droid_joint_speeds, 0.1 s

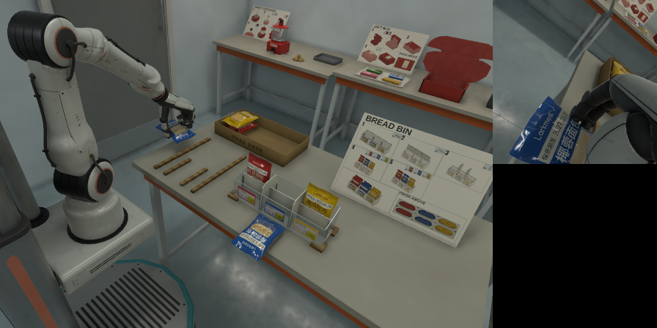R joints -24 -6 131 -46 30 50, 524 160 65, 0 -1 -100, 100 -4 0, 59, tips 21 23 177, 34 103 178, 9 104 178, -14 57 92, -30 55 83. Torso joints 387. Base. Camera -212 -718 723, 67 46 -59, 61 -79 7

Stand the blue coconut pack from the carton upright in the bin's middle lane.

[-0.06, 0.15, 0.17, -0.59, -0.30, 0.71, 0.68, 0.000, 0.000, 0.000, 0.000, 0.000, 0.000, 0.000, 0.000, 0.000, 0.000, 0.000, 0.000, 0.000, 0.000, 0.000, 0.000, 0.000, 0.000, 0.00]
